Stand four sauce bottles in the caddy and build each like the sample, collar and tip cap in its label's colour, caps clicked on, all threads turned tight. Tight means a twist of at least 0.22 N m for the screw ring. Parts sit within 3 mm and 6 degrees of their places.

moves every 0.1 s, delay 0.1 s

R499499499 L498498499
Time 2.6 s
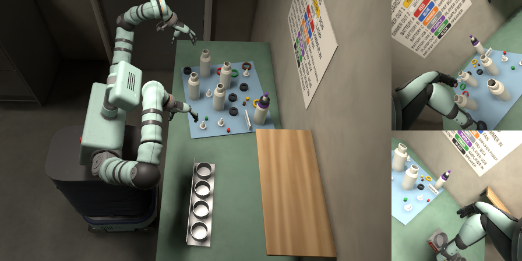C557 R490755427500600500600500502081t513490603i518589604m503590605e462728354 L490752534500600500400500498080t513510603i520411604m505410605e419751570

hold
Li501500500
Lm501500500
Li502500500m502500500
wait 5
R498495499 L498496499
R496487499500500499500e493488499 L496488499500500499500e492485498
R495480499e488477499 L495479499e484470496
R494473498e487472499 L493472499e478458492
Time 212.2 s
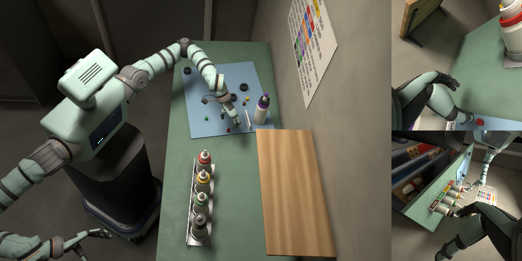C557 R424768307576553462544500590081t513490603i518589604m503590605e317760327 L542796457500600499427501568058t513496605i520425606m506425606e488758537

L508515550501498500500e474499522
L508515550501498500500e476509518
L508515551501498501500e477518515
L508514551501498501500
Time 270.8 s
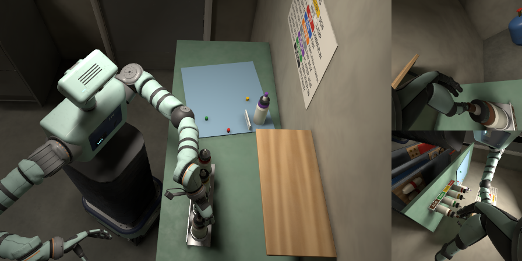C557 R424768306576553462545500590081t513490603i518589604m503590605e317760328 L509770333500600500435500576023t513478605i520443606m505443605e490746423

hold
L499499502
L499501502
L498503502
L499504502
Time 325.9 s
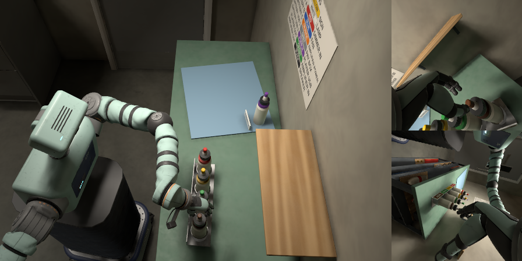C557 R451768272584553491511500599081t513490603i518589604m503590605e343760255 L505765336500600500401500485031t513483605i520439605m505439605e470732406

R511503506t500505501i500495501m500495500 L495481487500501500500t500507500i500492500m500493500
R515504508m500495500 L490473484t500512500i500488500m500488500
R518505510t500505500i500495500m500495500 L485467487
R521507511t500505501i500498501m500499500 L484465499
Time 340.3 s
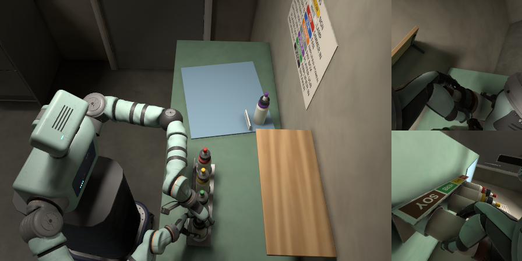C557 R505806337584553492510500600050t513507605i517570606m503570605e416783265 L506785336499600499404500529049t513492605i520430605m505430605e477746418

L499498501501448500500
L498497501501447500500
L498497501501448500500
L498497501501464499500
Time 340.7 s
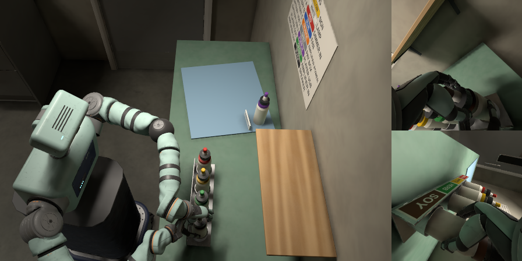C557 R505806337584553492510500600050t513507605i517570606m503570605e416783265 L506785336500600499413499451049t513492605i520430605m505430605e467738398

L497497501501485499500
L498498503500497500500
hold
hold
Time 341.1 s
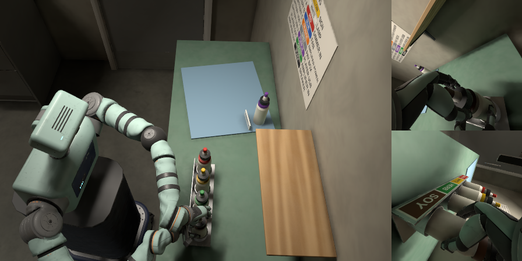C557 R505806337584553492510500600050t513507605i517570606m503570605e417783265 L506785336500600500420500441049t513492605i520430605m505430605e465738395

L498499500t500499500i500501500m500501500
L498499500501500501500t500495500i500505500m500505500
hold
Lt500495500i500505500m500505500
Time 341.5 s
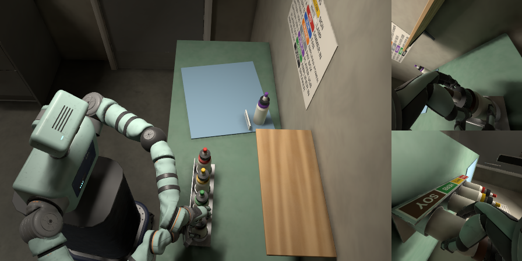C557 R505806337584553492510500600050t513507605i517570606m503570605e416783265 L505785336499600501420500441042t513489605i520434605m505433605e464738394

L499499502t500496500i500505500m500505500
L499499502499504500500t500501500i500505500m500501500
L498499501499522500500t500495499i500502499m500502499
L499499502500542500500t501484497i499506499m500507498
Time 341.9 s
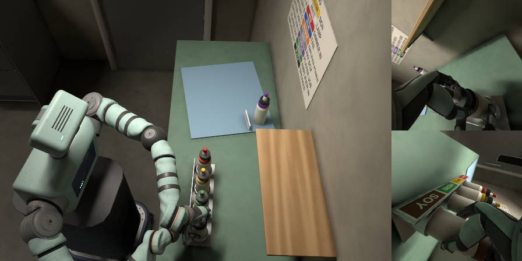C557 R505806337584553492510500600050t513507605i517570606m503569605e416783265 L505785336500600500412500453040t513488605i520436605m505435605e467738398

L499499503500550500500t502474494i499510498m500511497
L499499502499552501500t501474494i499512498m500512497
L499499501499552501500t501474493i498514497m500514496
L499499501499552500500i498514497
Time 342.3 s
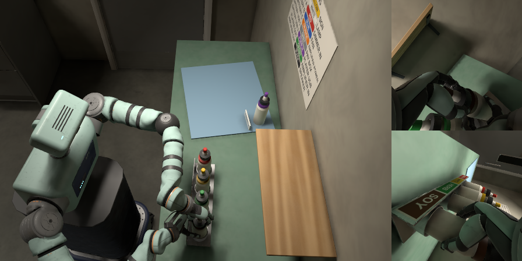C557 R505806337584553492510500600050t513507605i517570606m503569605e416783265 L505785336499600501408499539036t513485604i520437605m505436605e477747418

L499499501499552500500
L500499502499552501500
L500499502499552501500
L500499502499552500500
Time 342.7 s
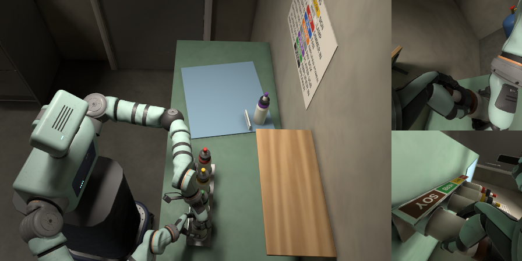C557 R505806337584553492510500600050t513507605i517570606m503569605e416783265 L505786336500600501463499593036t513485604i520437605m505436605e479756427

L500499501499552500500
L500499500499552501500
L499499500499550501500
L498499500500547500500
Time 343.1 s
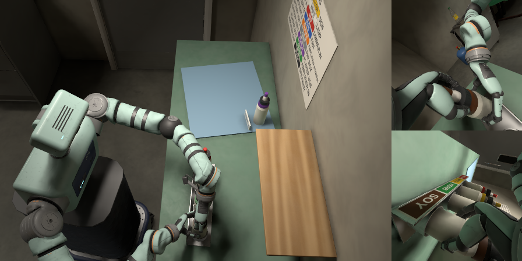C557 R505806337584553492510500600050t513507605i517570606m503569605e416783265 L506786336500600500531500595036t513485604i520437605m505436605e476758416

L497499501500531500500
L496498501500512500500
hold
hold
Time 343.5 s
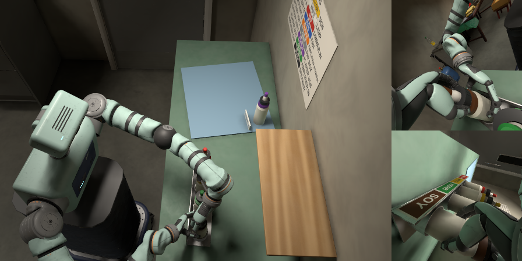C557 R505806337584553492510500600050t513507605i517570605m503569605e416783265 L506786336500600500556500583036t513485604i520437605m505436605e473754407

Lt501478495i499512498m500512497
L498498501499500501500t500491499i499505500m500505499
Lt500501500i500499500m500499500
L498498502500497500500t500501500
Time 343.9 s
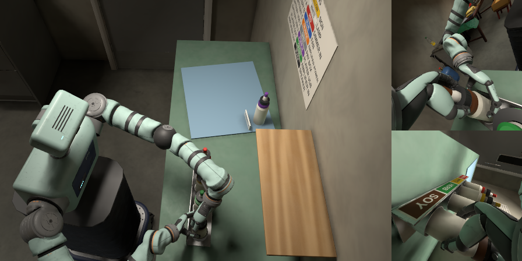C557 R505806337584553492510500600050t513507605i517570605m503569605e416783265 L506786336499600500556500583038t513487605i520436606m505436606e473754406

L499498502500479499500t500501500i500498500m500498500
L499498503500460500500t500501500i500498500m500498500
L498499504499451500500t500504500i500496500m500495500
L498499502499448500500t500505500i500494500m500495500
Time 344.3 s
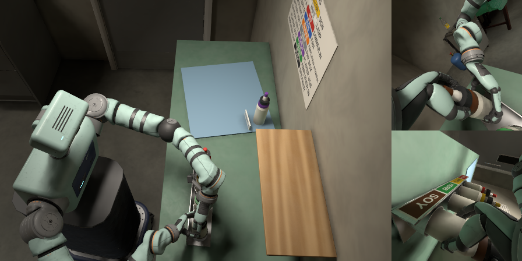C557 R505806337584553492509500600050t513507605i517570606m503569605e416783265 L506786336500600501498499600045t513490605i521432605m506431606e478759422

L498498501499448500500t500503500i500496500m500497500
L498498501499449500500i499499500
L499498500499448500500
L499498500500448500500
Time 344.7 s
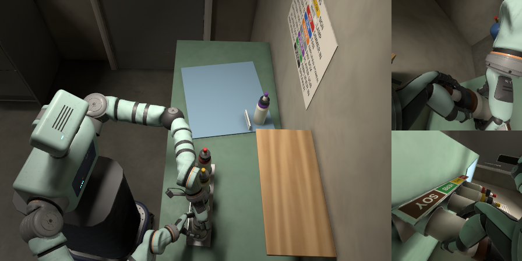C557 R505806337584553492510500600050t513507605i517570606m503569605e416783265 L505786336500600500434499575050t513492605i520430606m506430606e479752427

L499498501500448500500
L499498501500448500500
L499498501500448500500
L498498501501448500500
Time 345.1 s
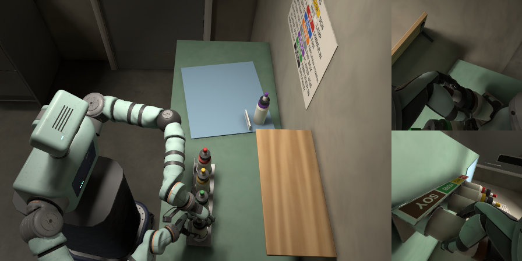C557 R505806337584553492510500600050t513507605i517570606m503569605e416783265 L506786336499600499400499506050t513492605i520430606m506430606e475742413

Rt501537490i501477496 L498497501501448500500
L498497501501450500500
L498497501501468500500t500499500
hold
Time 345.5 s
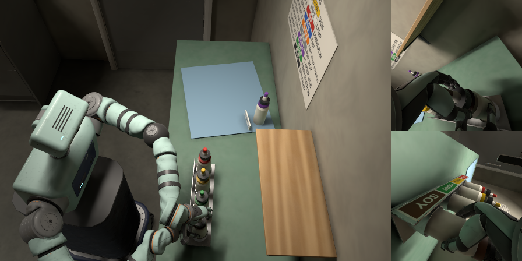C557 R505806337584553492509500600050t512507605i519570606m504570605e416783265 L506785336499600500419499441049t513492605i520430606m506430606e465737395

L498498502500498500500
hold
L498499502
hold
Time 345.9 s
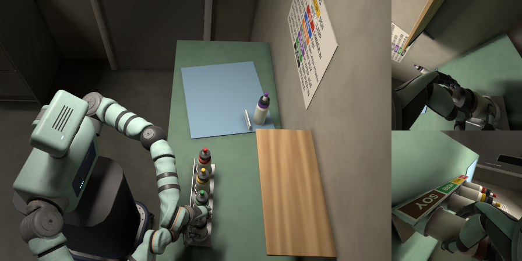C557 R505806337584553492510500600050t512507605i519570606m504570605e416783265 L506785336499600500419499441049t513491605i520430606m506430606e464737394

hold
Rt503537490 L499498502t500498500i500502500m500503500
L500498502500500499500t500495500i500504500m500505500
Li500504500m500505500
L499499502t500495500i500505500m500506500
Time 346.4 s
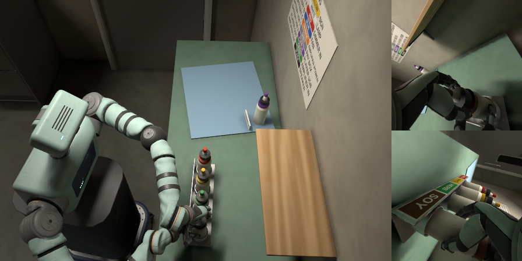C557 R505806337584553492510500600050t512507605i519570606m504570605e416783265 L506785336500600500419500441043t513489605i520432606m506433606e464737394

Lt499500500i500505500m500506500
L498498502500504500500t500501500i500505500m500500499
L498499502500522500500i500505500
L499500502500542501500t500490498i500503499m500505498
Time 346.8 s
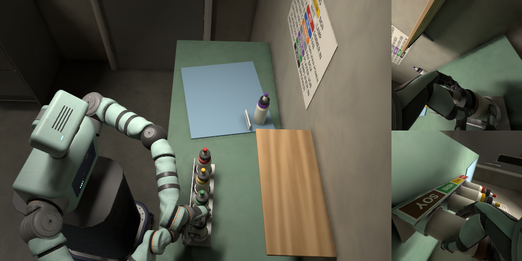C557 R505806337584553492509500600050t513507605i519570606m504570605e416783265 L506786336500600500408500462041t513490605i520438606m505435605e468737399

L499498502500550501500t501480497i500507499m500510498
L499498502500552500500t501472493i499511497m499514497
L499498501499552500500i499513497
L499498501499552500500t500474493i499514497m499514496
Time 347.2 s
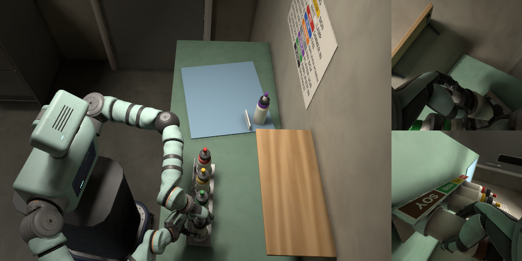C557 R505806337584553492510500600050t513507605i519570606m504570605e416783265 L506786336500600501404500529036t514486604i520437605m505437605e477745418

Rt504537490i498477495m500486497 L499498501499552500500
L499499502500552501500
L500499502500553501500
L500499501499553501500
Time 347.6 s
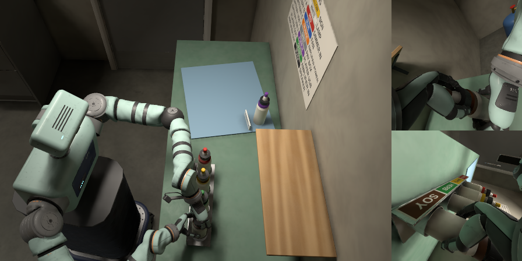C557 R505806337584553492510500600050t513508605i518570605m504570605e416783265 L505786336500600502455499589036t514486604i521438605m505437605e479755428

L500498501499552501500
L499498501499551501500
L499499501500551500500
L499498501500548500500
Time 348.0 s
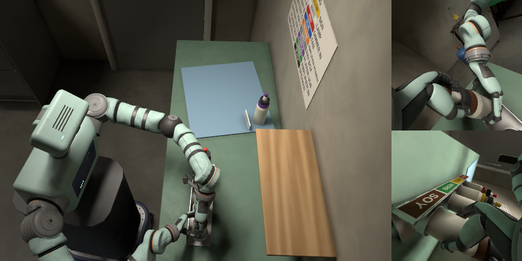C557 R505806337584553491510501600050t513508605i517570605m503570605e417783265 L506786337501600501531499595036t514486604i521437605m505437605e477758417

L498498501500531501500
L497499501500511500500
L497498502t499477494i498513497m500513496
Lt499482496i498510498m501511497
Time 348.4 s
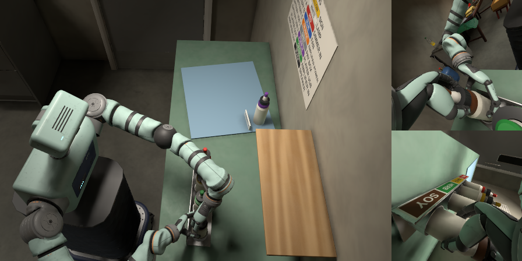C557 R505806337584553492510500600050t513508605i517570605m503570605e417783265 L506786336500600500556500583036t514486604i520437605m505437605e473754407

Lt499485498i499508499m501509498
Lt500494499i500503499m500503499
L498497502t501500500i501500500m499500500
Lt500501500i500499500m499499500
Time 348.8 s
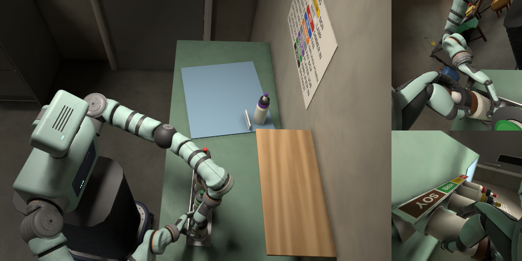C557 R505806337584553492510500600050t513508605i517570605m503570605e416783265 L506786336500600500556500583039t514487604i520436605m505436605e473754407

L498498502500498500500t500501500i500498500m499499500
L498498502500481500500t500502500i500498500m500498500
L499498502500461500500t500504500i500495500m500495500
L499499503500452500500t499504500i500494500m500494500
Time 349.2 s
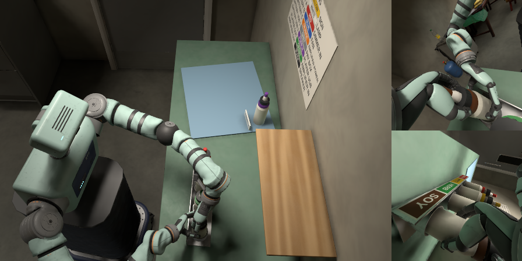C557 R505806337584553492509500600050t513508605i517570605m503570605e416783265 L506786336500600501529499596044t514490605i521433606m505433606e477758417

L498498503499449500500i499496500m500496500
L497498501499448500500t499501500m500499500
L498498500499449500500t499500500i499500500
L498499500499449500500i500501500
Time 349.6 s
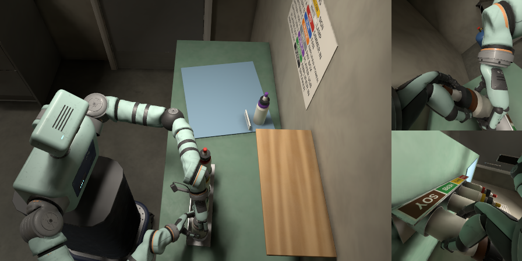C557 R505806337584553492510500600050t514508605i517570605m503570605e416783265 L506786337500600501453499588050t513492605i520429606m505429606e479753428

L498499501499448500500t500499500
L499498500500447500500
L499497500500448499500
L498498500500448499500
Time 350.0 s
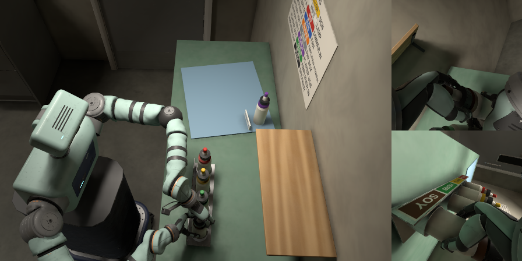C557 R505806337584553492510500600050t514508605i517570605m503570605e416783265 L506786337499600500404499528049t513492605i520430606m505429606e477742418

L499498501501448500500
L499498501501448500500
L498498501501449499500
L497497501501466499500
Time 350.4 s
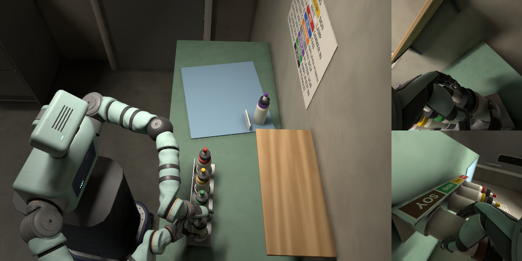C557 R505806337584553492510500600050t514508605i517570605m503570605e416783265 L506786337500600500413500451049t513492605i520430606m505429606e467736398

L497497501500487500500
hold
hold
Lt500499500i500501500m501502500
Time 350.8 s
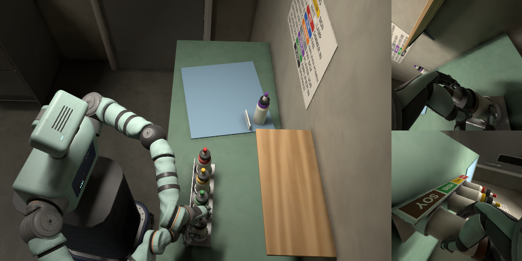C557 R505806337584553492510500600050t514508605i517570605m503570605e417783265 L506786337500600500419500441049t513492605i520430606m505429606e464736395

L498499500t500495500i500505500m501505500
Lm500505500
Lt500495500i500505500m500506500
Lt500496500i500505500m500506500
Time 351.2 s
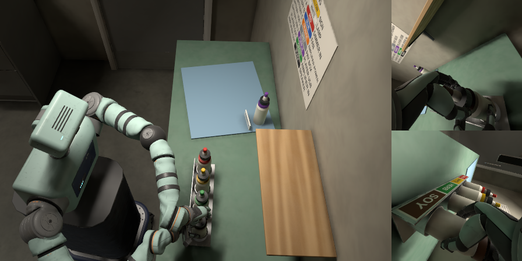C557 R505806337584553492510500600050t514508605i517570605m503570605e416783265 L506786336500600500419500441041t513488605i520435606m505434606e464736394

L499498502500503500500t500501500i500506500m500501500
Rt502537490 L499499501500517500500t501487498i499506499m500506498
L499499501500533500500t502472493i499512497m499512495
L499499502500540501500t503461486i498517495m499517493
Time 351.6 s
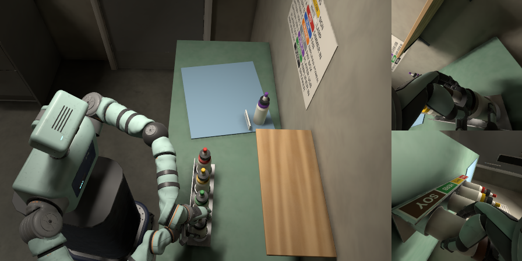C557 R505806337584553492510500600050t514508605i517570605m503570605e416783265 L506786336500600501406500465037t514487605i520437605m505437605e469736402

L499499503499542501500
L499498502499542500500t502462486i498520495m500519494
L499498501500541500500t502463486
L499498501500541500500
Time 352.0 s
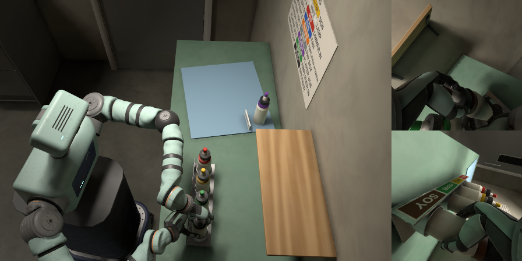C557 R505806337584553492510500600050t513508605i517570605m503570605e416783265 L505786336500600501406500535036t514485604i520437605m505437605e477743417

L499499502499539500500
L500499502499524501500
L500498502499508501500
hold
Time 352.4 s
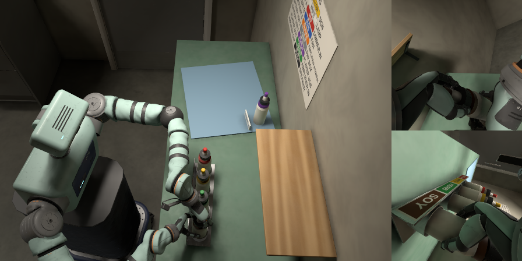C557 R505806337584553492510500600050t513508605i517570605m503570605e416783265 L506786337500600500420500561036t514485604i520437606m505437606e479748425

hold
hold
hold
L499499501500507500500
L500499500500515500500
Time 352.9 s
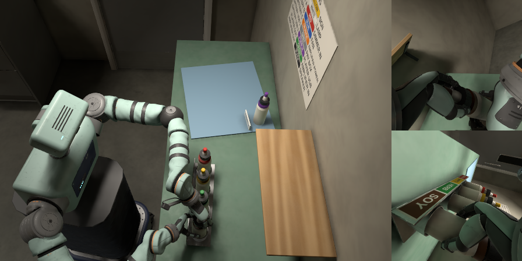C557 R505806337584553492510500600050t513508605i517570605m503570605e416783265 L506786336500600500421500562036t514485604i520437606m505437606e479749425

L500498501500517500500
L499498502499517499500
L499498501499518500500
L499498501500518500500
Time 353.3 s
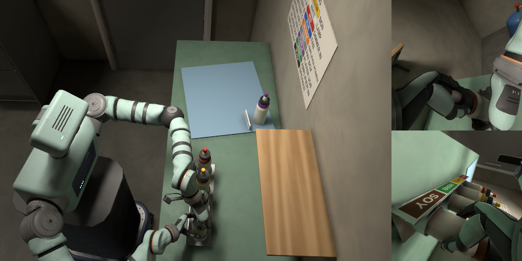C557 R505806337584553492510500600050t513508605i517570605m503570605e416783265 L506786336500600500440500580036t514485604i520437606m505437606e479752428

L499499501500517500500
L499498501499517500500
L499498501499517500500
L499499501500517500500
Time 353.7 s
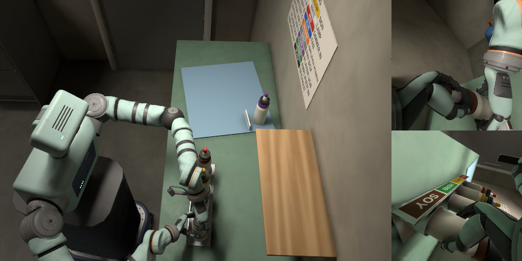C557 R505806337584553492510500600050t513508605i517570605m503570605e416783265 L506786336500600500464500593036t514485604i520437606m505437606e479755428

L499498501500517500500
L499498501499518500500
Rt501537490 L499499501499518499500
L498499501500517499500
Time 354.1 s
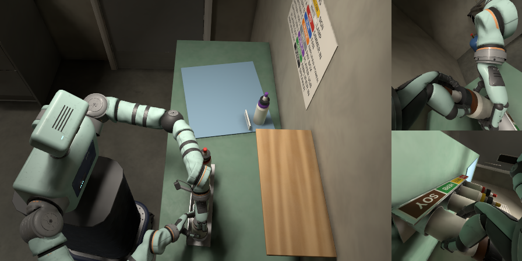C557 R505806337584553491510500599050t513508605i517570605m503570605e416783265 L506786336500600500493500600036t516485605i520437606m505437606e479758425

L498498501500517500500t498463486i498520494
L499498501500517500500
L499499501500513500500
L498498501499509500500t494463486m500517493
